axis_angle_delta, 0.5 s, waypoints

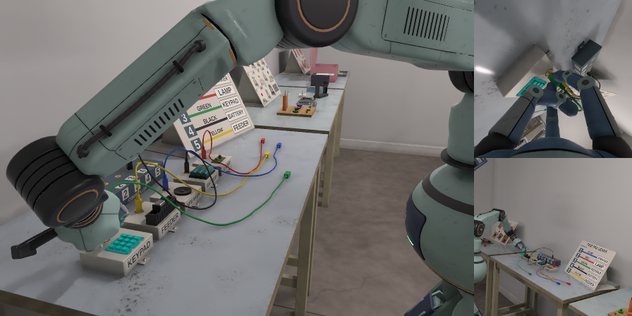R 577 260 52, 35 -65 -67, 30 -60 74, 18, tips 0 28 100, 11 4 146, -11 4 147. Base. Camera 191 722 378, 29 -90 -33, -95 -31 0

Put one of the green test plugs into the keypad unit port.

position: 0.0 -0.1 -0.3; rotation: 0.36 0.92 0.14 0.2; gripper: 3.5; thumb: 0.0 0.0 -0.1; index: 1.2 0.7 -0.1; middle: -1.1 0.7 -0.1
base: 0.0 0.0 0.0
